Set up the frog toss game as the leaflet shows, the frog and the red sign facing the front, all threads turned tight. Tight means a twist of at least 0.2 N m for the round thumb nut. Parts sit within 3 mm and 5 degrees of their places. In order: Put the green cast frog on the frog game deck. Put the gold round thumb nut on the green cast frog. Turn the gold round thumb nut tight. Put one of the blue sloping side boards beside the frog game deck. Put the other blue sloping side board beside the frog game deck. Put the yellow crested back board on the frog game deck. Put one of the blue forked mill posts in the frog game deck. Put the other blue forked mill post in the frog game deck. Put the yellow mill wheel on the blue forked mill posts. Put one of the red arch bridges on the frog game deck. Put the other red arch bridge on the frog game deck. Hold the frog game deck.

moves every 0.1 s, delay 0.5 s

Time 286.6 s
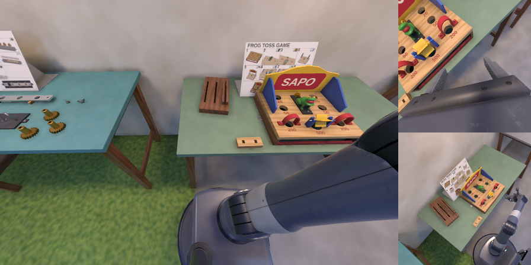C552 R658596305531579553586500449090e560526265 E500553

hold
hold
hold
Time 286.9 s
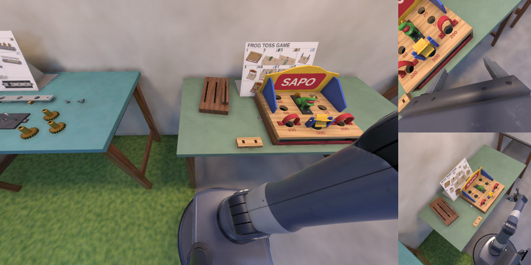C552 R658596305531579553586500449090e560526265 E500553

done
